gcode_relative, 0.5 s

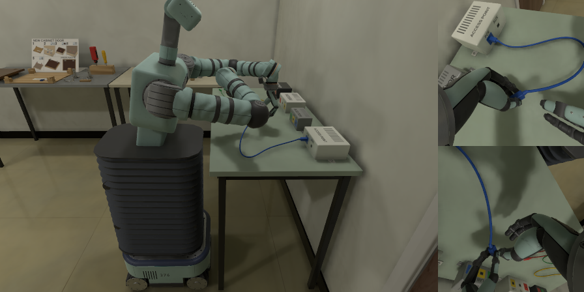R 421 101 913, 90 5 -44, -44 26 -86, 28, tips 13 19 105, 20 60 106, 5 60 106. L 484 109 894, -55 3 -84, -74 44 50, 8, tips 13 -28 105, 20 -48 106, 5 -49 105. Base. Camera 256 -970 1343, 2 87 -50, 100 -2 0

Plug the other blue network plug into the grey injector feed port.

T1 G91 G1 X10.8 Y1.9 Z-5.3 A0.0 B0.0 C-0.5 S28.2
T2 G91 G1 X0.1 Y0.7 Z-0.1 A0.0 B0.0 C0.0 S0.0
